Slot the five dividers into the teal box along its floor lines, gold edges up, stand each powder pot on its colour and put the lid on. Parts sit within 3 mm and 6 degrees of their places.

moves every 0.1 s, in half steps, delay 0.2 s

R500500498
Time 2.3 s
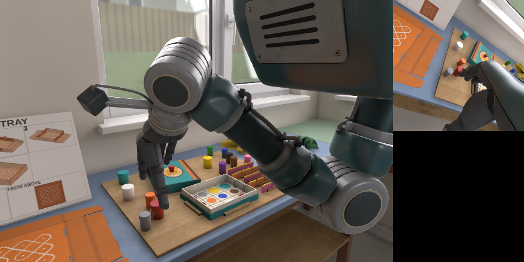C516 R480552350500600500457500590096t515488623i521606624m504606625r487607622l472604602e558552343

hold
Ri501500500r500489501l500498501
Ri502500500m501500500r500458494l502476507
Ri502500500m502500500r502437467l506446496
Rm502500500r503451448l507440468
Rl505463455
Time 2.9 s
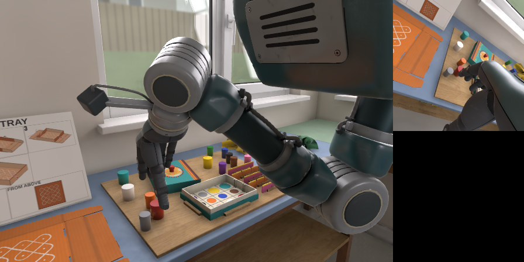C516 R480552350500600500457500590096t515488623i523605624m505606625r487576620l473588608e558552343

Rl501490465
Rl500500486
Ri500498501r500500495l500501494
Rt500506501i500491501m500494500
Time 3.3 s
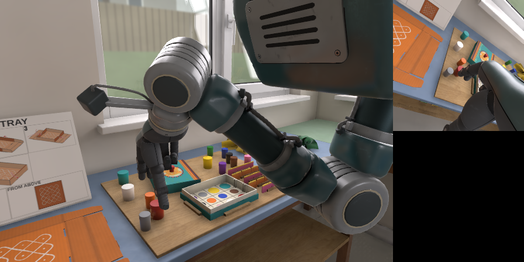C516 R480552350500600500457500590096t515488623i523606624m506606625r490540571l478538564e558552343

Rt500511501i500486501m500488500
Rt500512501i501488500m500488500
Rt500513500i501490500m500488500
Rt500512500i500489500m500488500
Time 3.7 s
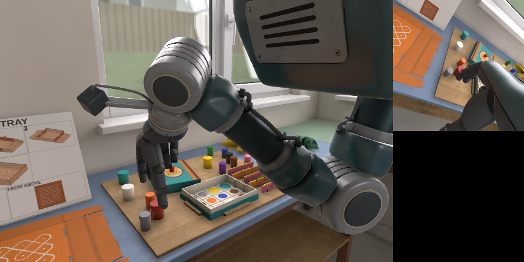C516 R480552350500600500457500590084t515496624i523593626m506597625r490540566l479539560e558552343

Rt500513500i500489500m500488500
Rt500513500i500489500m500488500
Rt500511500i500488500m500488500 B501499504
Rt500510500i500487500m500488500 B506496517
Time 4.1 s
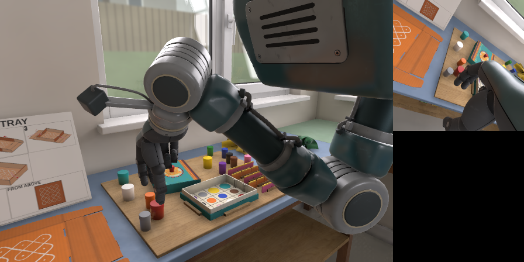C516 R480552350500600500457500590055t515512624i524580626m506582625r490540566l479539560e558552343

Rt500509500i500487500m500488500 B513491536
Rt500510500i500494500m500488500 B519487552
Rt500510500i500495500m500495500 B521485557
Rt500504500m500496500 B519487551
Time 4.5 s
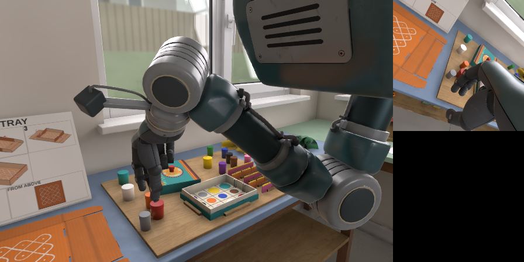C516 R478552349500600500451500587027t515524624i524564626m506567626r490540566l479539560e557552346

R500500500t500503500 B514491536
Rt500504499i499497499m500496499r500500499 B506497516
Rt500502500i500500499m500499500r500501500
hold
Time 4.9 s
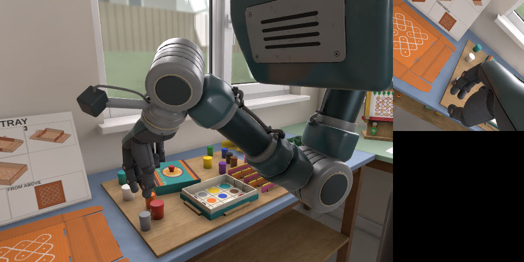C516 R475552349500600500440500580015t515531625i524561626m506561626r490540566l479539560e553552356

Ri500501500
Rm500501500
hold
hold
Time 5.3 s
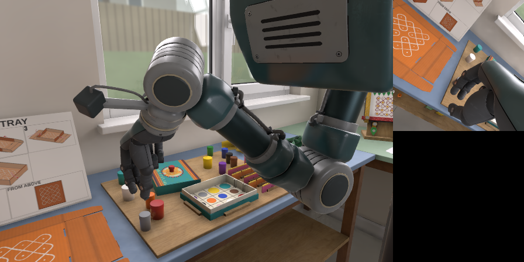C516 R475552348500600500440500580013t515533625i524561625m506560626r490541566l479539560e552552356

Rr500499500
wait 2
R500502500
R502508504498500500500
R506518515496500498500
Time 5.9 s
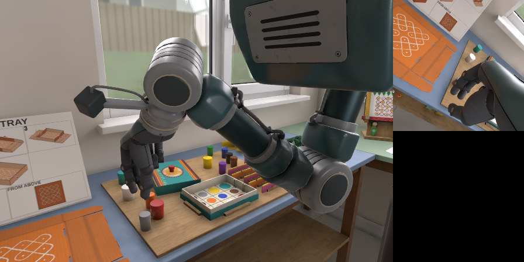C516 R475552348500600500440500580014t515533625i523561625m506561625r490540566l479539560e552552356

R511530527492500495500
R516542538488500495500
R523554551486502495500
R532562562486504495500e561508514
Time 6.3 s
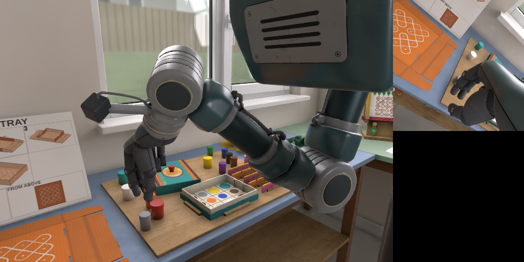C516 R476556351501600497440503580014t515533625i523561625m506561625r490540566l479539560e555553358

R541568573485504494500e571506516
R551568584484506496500e580504521
R562566595484508500500e590500528
R571560604485512504500e596494528
